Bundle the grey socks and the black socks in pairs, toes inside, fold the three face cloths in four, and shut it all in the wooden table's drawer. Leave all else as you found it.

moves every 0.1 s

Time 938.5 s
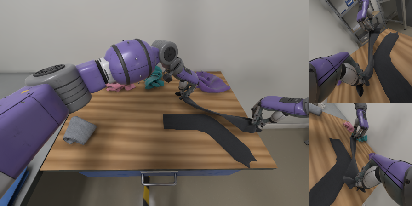C549 R598600311500600500445500583000t515538626i523550626m503549624r487547622e632528224 L538600345500600505401500490000t514461625i522449626m504448626r487453622e453550302 E500550

R494527491500499499500 L494527491
R492523486 L492523487
R490521483500500500500 L490521483
R489520482e501502493 L489520481
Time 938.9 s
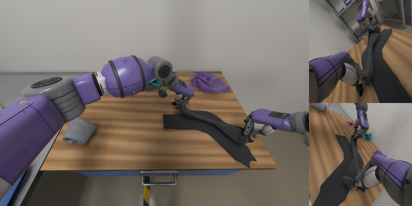C549 R594611305500600500444500583000t515538626i523550626m503549624r487547622e632528224 L535610339500600506401501490000t514461625i522449626m504448626r487453622e448557299 E500550

R489518482 L489518482
R489518481 L489519480e483507494
R489517479 L488517480
R489515481 L489515481
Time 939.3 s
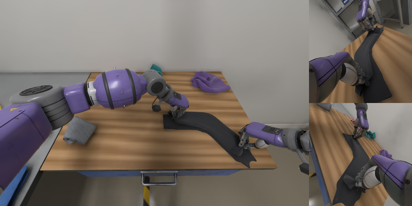C549 R590618296500600500444500583000t515538626i523550626m503549624r487547622e632528222 L529618331500600506401501490000t514461625i522449626m504448626r487453622e440560297 E500550

R490513484 L491513484
R492510488 L493510487499500501500
R495507491 L494507491
R497504495 L497504495
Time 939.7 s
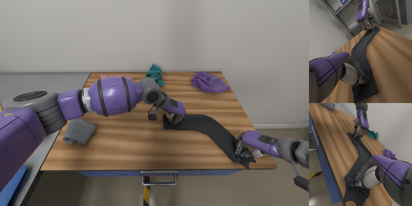C549 R587622291500600500444500583000t515538626i523550626m503549624r487547622e632529222 L527622326499600505401500489000t514461625i522449626m504448626r487453622e436563294 E500550

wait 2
R500500500
hold
Rt503533485m501494497 Lt505468485i497517492
R501500499t502521491i497492496m501502499r499507501 L498500500t504480491i498507496m500501497r499492501
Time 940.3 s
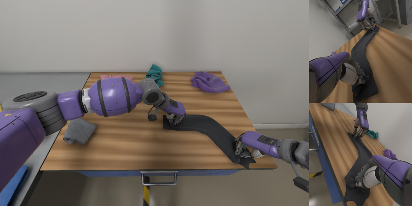C549 R587622291500600500444500583000t515538626i523550626m503549624r487547622e632529222 L527622325499600505401500490000t514461625i523449626m504448626r487453622e435563294 E500550

R502500498t500498497i499511501m500516501r499517501 L497500500t502504498i499488500m500485500r499480501
R502500497t500481499i498522499m500521501r500527501 L497500500t501522499i500477500m500479500r499470501
R502500497t500476500i499521500m501517501r500518500 L497500500t501527500i499475500m500477500r500480500
R502500498t500482501i499516499m501513500r501509499 L497500500m500486499r501491499
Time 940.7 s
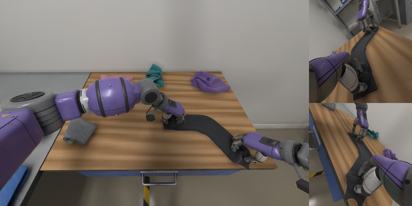C549 R587622290500600500444500583035t515521624i521572626m504570625r487572623e631528221 L525622326499600505401500490042t515481624i521425626m504424625r486425623e434563294 E500550

R501500498t500493500i499506499r501504499 L497500499t500508500i499493500m500494500r501495499
R502500497t500499500 L497500499t500501500i500499500m500499500
R502500497m500501500 L497500500
R502499497 L497499500
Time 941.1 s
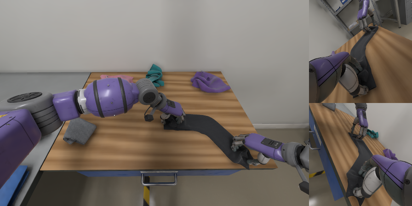C549 R588622289500600500444500583042t515518624i521576625m504576625r488575622e631527220 L524622325499600505401500490048t515485624i521421626m504421625r487421622e433563293 E500550

R502500497 L497499500
R502500497 L496500500
R502500498 L496500500
R501499498 L497500499
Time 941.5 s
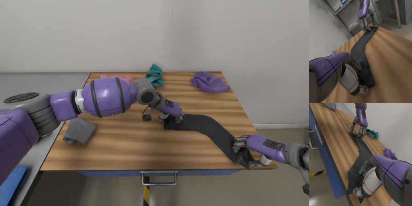C549 R589622288500600500444500583042t515518624i521576625m504576625r488575622e631526219 L522622325499600505401500490048t515485624i521421626m504421625r487421622e432563293 E500550

R501500498 L497500499
R501500498 L497500500
R501500498 L497500500
L497500500
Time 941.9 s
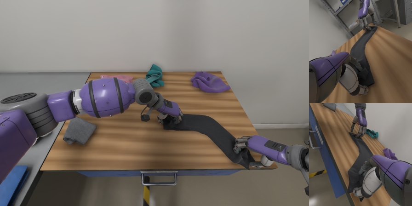C549 R589622287500600500444500583042t515518624i521576625m504576625r488575622e631526218 L521622325499600505401500489048t515485624i521421626m504421625r487421622e430563293 E500550

hold
hold
L500499499
L500495499
L499491500
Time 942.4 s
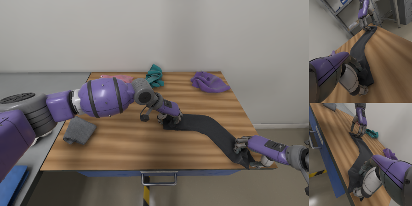C549 R589622287500600500444500583042t515518624i521576625m504576625r488575622e631526218 L521621325499600505401500490048t515485624i521421626m504421625r487421622e430562292 E500550

L499486500
L498483499
L497480500
L495479501499500500500
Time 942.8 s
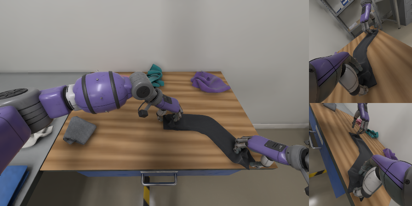C549 R589622287500600500444500583042t515518624i521576625m504576625r488575622e631526218 L520614325499600505401500490048t515485624i521421626m504421625r487421622e428559293 E500550

L492479501498500499500e492487502
L488481502498500499500
L486484503498500500500
L486486503497500500500
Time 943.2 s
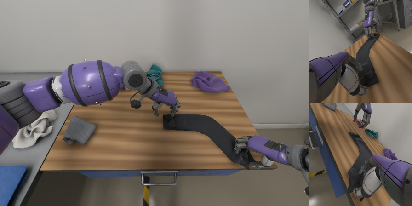C549 R589622287500600500444500583042t515518624i521576625m504576625r488575622e631526218 L515605325500600502401500490048t515485624i521421626m504421625r487421622e424554293 E500550

L488489503
L491492503
hold
hold
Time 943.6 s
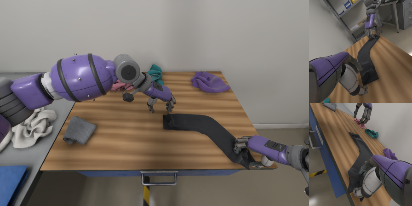C549 R589622287500600500444500583042t515518624i521576625m504576625r488575622e631526218 L511602326500600501401500489048t515485624i521421626m504421625r487421622e421552292 E500550

hold
L500500500
hold
R500500501
R499500503501500501500
R498501503502500502500
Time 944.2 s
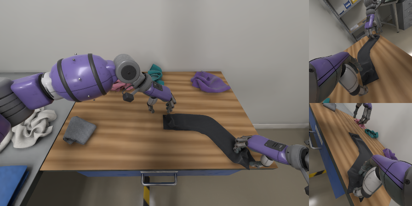C549 R589622287500600501444499583042t515518624i521576625m504576625r488575622e631526218 L511602326500600500401500489048t515485624i521421626m504421625r487421622e421552292 E500550

R498503503502500501500
R499504502502500501500
R500504501
R500504500
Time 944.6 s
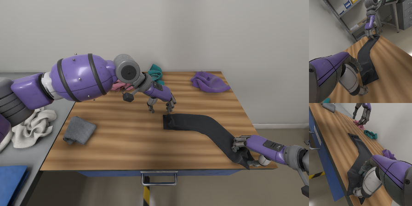C549 R589623288498600503444496583042t515518624i521576625m504576625r488575622e631527219 L511602326500600500401500489048t515485624i521421626m504421625r487421622e421552292 E500550

R500503500
R500502500
Ri501500501m500500501
hold
hold
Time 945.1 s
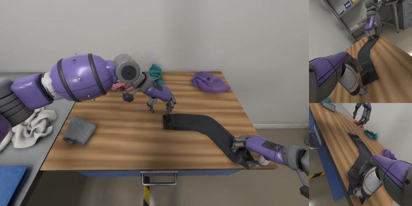C549 R589624288498600503444496583042t515518624i521575625m504575625r488575622e631527220 L511602326500600500401500489048t515485624i521421626m504421625r487421622e421552292 E500550

R500502500t500505500i500496500m500495500r500494500
R499502501i500495500
R499502502t500505500i500494500m500495500r500494500
R499502502t500504500i500495500m500495500r500494500
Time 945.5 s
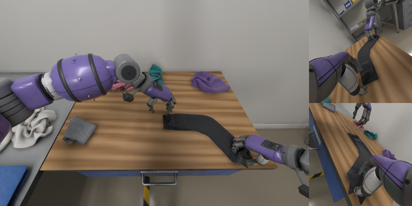C549 R588624289498600504444496583033t515522624i521570626m504570625r488569622e631528220 L511602326500600500401500489048t515485624i521421626m504421625r487421622e421552292 E500550

Rt500504500i500494500m500495500r500494500
R500502501t500504500i500494500m500495500r500494500
R499502501t500504500i500494500m500495500r500494500
R499502501t500505500i500494500m500495500r500494500
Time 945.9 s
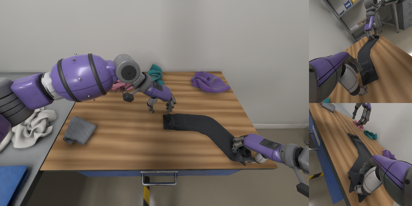C549 R587624290498600504444496583022t515527624i521564626m504564625r488561622e632528221 L511602326500600500401500489048t515485624i521421626m504421625r487421622e421552292 E500550

R500502501t500505500i500493500m500495500r500494499
R500502501t500505500i500493499m500495500r500494499
R500502501t500505500i500493499m500495500r500494500
R500503501t500505500i500493499m500495500
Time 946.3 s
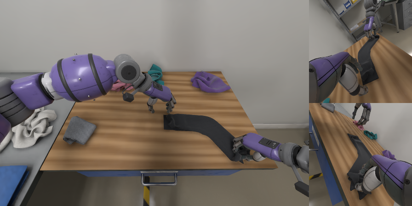C549 R587624291498600504444496583010t515532625i521557626m504558625r488553622e632529221 L511602326500600500401500489048t515485624i521421626m504421625r487421622e421552292 E500550

R500502501t500505500m500495500r500495500
R500502501t500506500i500495500m500496500r500494500
Rt500507500i500495500m500495500
R500502500t500508499i500494499m500495500
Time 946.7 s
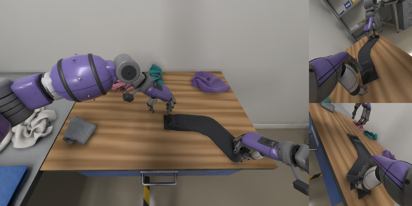C549 R587623291498600504444496583003t515534626i521552626m504553626r487548622e632529222 L511602326500600500401500489048t515485624i521421626m504421625r487421622e421552292 E500550

Rt500504499m500495500
Ri500497499
Rt501518495i499492497m500497498
Rt502529489i498486494m500495496
Rt504536484i498482491m500492495
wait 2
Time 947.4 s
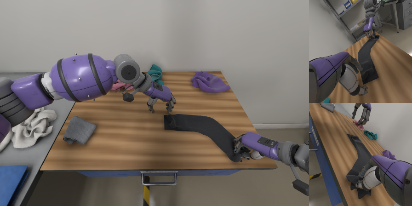C550 R579622290498600503445496584001t514536625i520552626m503552625r488547622e624528220 L505600326500600500400500491048t515485624i521421626m504421625r487421622e414551293 E500550

hold
hold
R501499501499500499500
R500495501
R499491502
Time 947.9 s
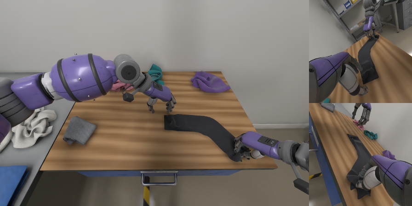C549 R586622291499600503444497583001t514536625i520552626m503552625r488547622e632529221 L511602326500600500401500489048t515485624i521421626m504421625r487421622e421552292 E500550

R498487503499500499500
R497484505498500499500
R496483506498500499500
R495484507498500499500
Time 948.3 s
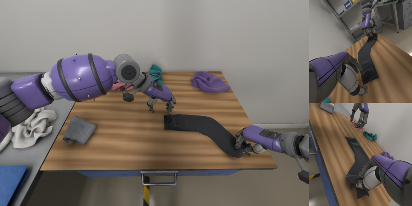C549 R585615294500600500444500583001t514536625i520552626m503552625r488547622e631527220 L511602326500600500401500489048t515485624i521421626m504421625r487421622e421552292 E500550

R495485508497500498500
R494486510496499498500
R493486512496499498500
R493488512497499497500
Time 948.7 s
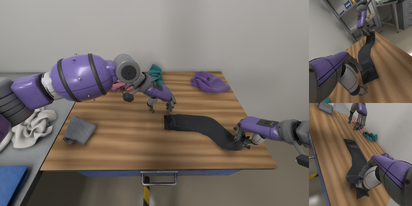C549 R582609298503600495443506582000t514536625i520552626m503552625r488547622e632528223 L511602326500600500401500489048t515485624i521421626m504421625r487421622e421552292 E500550

R493491511497499497500
R495493509
R496495507498500499500
hold
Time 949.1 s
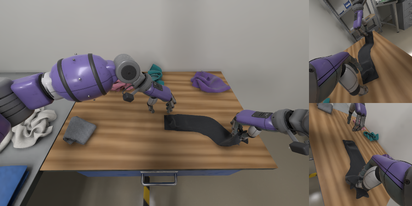C549 R580606301506599491443510581000t514536625i520552626m503552625r488547622e632531228 L511602326500600500401500489048t515485624i521421626m504421625r487421622e421552292 E500550

hold
hold
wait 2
R498500503499500499500
R496500506
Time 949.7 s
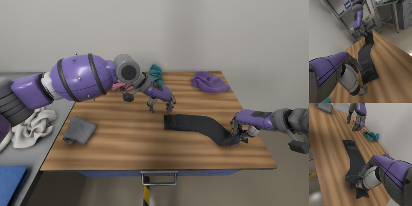C549 R580606302507599491443511581000t514536625i520552626m503552625r488547622e632531230 L511602326500600500401500489048t515485624i521421626m504421625r487421622e421552292 E500550

R494501510498500498500
R493502512496499497500
R491503514496499497500
R490504514496499497500
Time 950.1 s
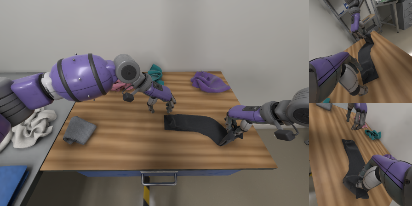C549 R577607306510599486443517580000t514536625i520552626m503552625r488547622e631535238 L511602326500600500401500489048t515485624i521421626m504421625r487421622e421552292 E500550

R491504514496500497500
R491505514495500497500
R491506514495499496500e493507526
R491508513496498496500
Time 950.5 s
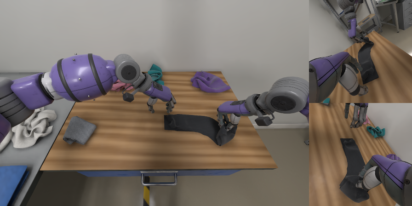C549 R573609312515597479443526578000t514536625i520552626m503552625r488547622e628539249 L511602326500600501401500489048t515485624i521421626m504421625r487421622e421552292 E500550

R492510513496498497500
R493512512496498497500
R493512510496498497500
R493513509496498497500
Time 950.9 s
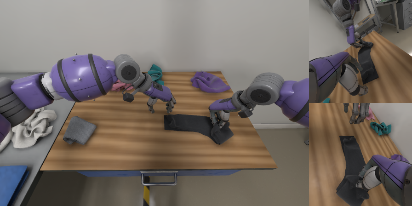C549 R570614317520594473442533574000t514536625i520552626m503551625r488547622e624543259 L511602326500600500401500489048t515485624i521421626m504421625r487421622e421552292 E500550

R495513507497499497500
R496512506497499497500
R497510504497499497500
R498508502
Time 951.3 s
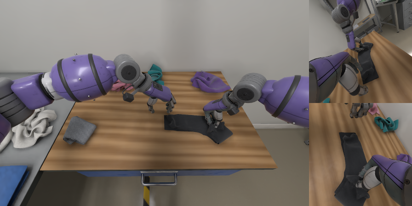C549 R568619320525592469443540572000t514536625i520552626m503551625r488547622e620546265 L511602326500600500401500489048t515485624i521421626m504421625r487421622e421552292 E500550

R499505501
R499501500500500500500
hold
R500500500
Rt504533485i499481492m502493496
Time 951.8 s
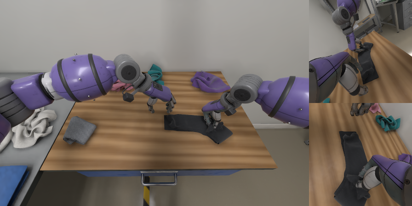C549 R568621320525591469443540571000t514536625i520552626m503551625r488547622e619547266 L511602326500600500401500489048t515485624i521421626m504421625r487421622e421552292 E500550

Rt503523491i500490496m501499498r499506501
R500499500t501502497i500507499m501511500r499516501
Rt500487499i499518500m500515500r500523500
Rt500482499i500519499m500515500r500519500
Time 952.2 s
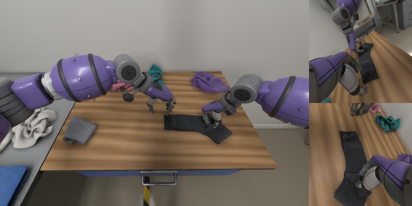C549 R568620320525591469443540571010t515536624i521560626m504561625r487562623e619547266 L511602326500600500401500489048t515485624i521421626m504421625r487421622e421552292 E500550

Rt500483500i500516499m500512500r501511499
Rt500493500i500506499
Rt500499501i500501501m500503501
Ri500499501
Rt500501500i500499500
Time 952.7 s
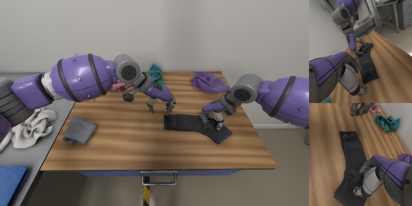C549 R568620320525592469443540571036t515521624i521573625m504573626r488573622e619547266 L511602326500600500401500489048t515485624i521421626m504421625r487421622e421552292 E500550

hold
R500499500
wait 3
R500499500
hold
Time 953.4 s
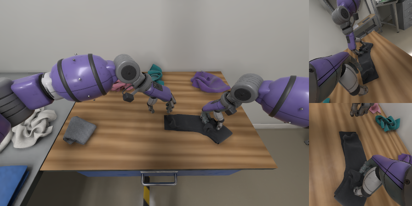C549 R568620320525591469443540571036t515521624i521573625m504573626r488573622e619547266 L511602326500600500401500489048t515485624i521421626m504421625r487421622e421552292 E500550

R500499500
hold
R500499500
hold
hold
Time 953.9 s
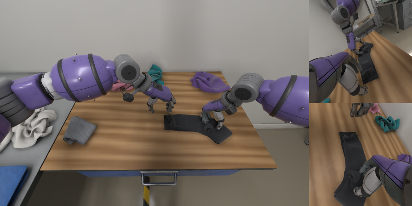C549 R568619320525592469443540571036t515521624i521573625m504573626r488573622e619546266 L511602326500600500401500489048t515485624i521421626m504421625r487421622e421552292 E500550

R500499500
R500494500501500501500
R501488499503500502500
R502483498505501504500
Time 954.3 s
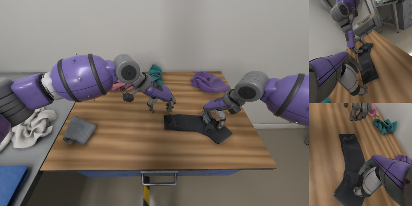C549 R568616320523593471442537573036t515521624i521573625m504573626r488573622e620545264 L511602326500600500401500489048t515485624i521421626m504421625r487421622e421552292 E500550

R503480497506501505500
R504482495507501506500
R505486494509501507500
R506492491510501508500
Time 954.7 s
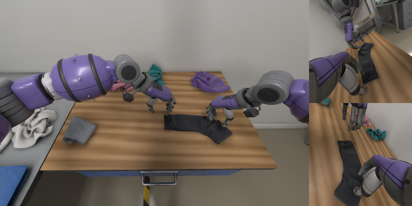C549 R569609318514598483440522577036t515521624i521573625m504573626r488573622e626542255 L511602326500600500401500489048t515485624i521421626m504421625r487421622e421552292 E500550

R508497488511501509500
R511499484511501509500
R513499481511502508500
R514499479511502508500
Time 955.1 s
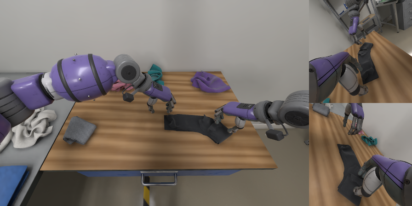C549 R574608311501600500441500580036t515521624i521573625m504573626r488573622e631536239 L511602326500600500401500489048t515485624i521421626m504421625r487421622e421552292 E500550

R513500480509501507500
R510500484507500506500
R508501488505500504500
R504500494
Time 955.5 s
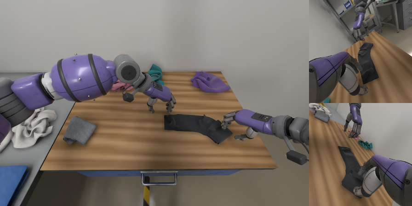C549 R578608305493599510441488580036t515521624i521573625m504573626r488573622e632530227 L511602326500600500401500489048t515485624i521421626m504421625r487421622e421552292 E500550

hold
R500500500
hold
R500501500500501501500t500502500i500498500m500497499r500497500
R500503500t500503500i500499500m500498500
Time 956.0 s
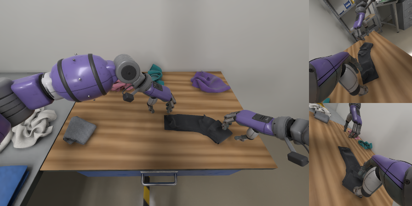C549 R578608305492599510442488581034t515522624i521572625m504571625r488571622e632529226 L511602326500600500401500489048t515485624i521421626m504421625r487421622e421552292 E500550

R501506500501501501500t501512498i500494499m500496499
R502509501502502501500t500499500i500501500m500500501
R502511502503503501500t500507498i500495499m500497499
R501514501503503501500t499496501i500500501m500499500
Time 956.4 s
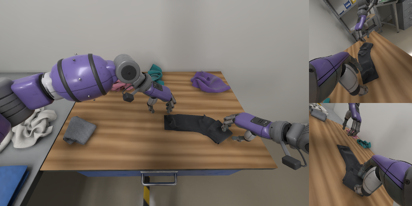C549 R578613306492599513445484582025t515528623i521568624m504569625r488570622e632530227 L511602326500600500401500489048t515485624i521421626m504421625r487421622e421552292 E500550

R500515501503503502500t500503500i500499500
R500516501502503502500t500496502i500502501m500501501
R500516501m500501500
R500515501t500497500
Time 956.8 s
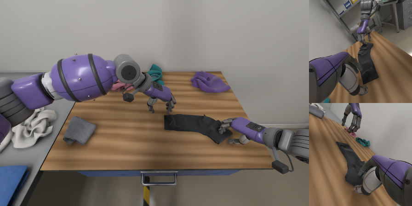C549 R578620306490598516448481583029t515525625i521570626m504569625r488570622e632533229 L511602326500600500401500489048t515485624i521421626m504421625r487421622e421552292 E500550

R500513501
R500510501
R499507501
hold
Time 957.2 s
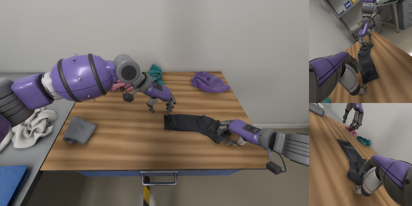C549 R578623307490598516448481583030t515524624i521569626m504569625r488570622e631535232 L511602326500600501401500489048t515485624i521421626m504421625r487421622e421552292 E500550

hold
Rt500500501
Rm500500501
hold
Rt501502500i500496499m500498500r500497500
Rt501505500i500494500m500494500r500495500
